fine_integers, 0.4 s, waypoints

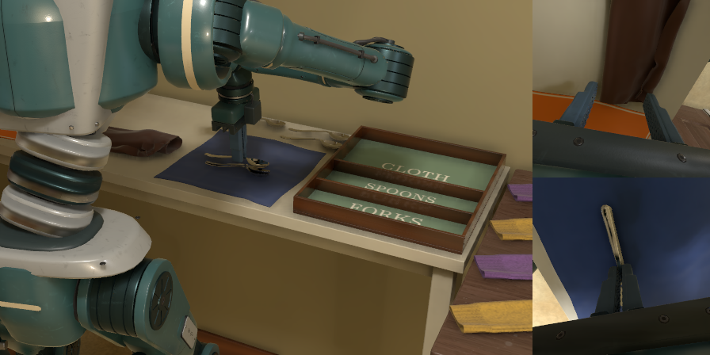R 365 -194 41, 8 -3 -100, 96 -26 9, 5. L 473 153 67, -1 0 -100, -98 21 1, 60. Base. Camera -992 -493 719, 87 16 -46, 18 -98 1
36549,-19439,4102,24298,18682,654,472,47260,15265,6722,19707,-24375,-83,5975,0,0,0

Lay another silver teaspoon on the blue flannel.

36541,-19457,3288,24294,18674,669,474,47169,15341,6713,19706,-24376,-84,5975,-2,2,-1
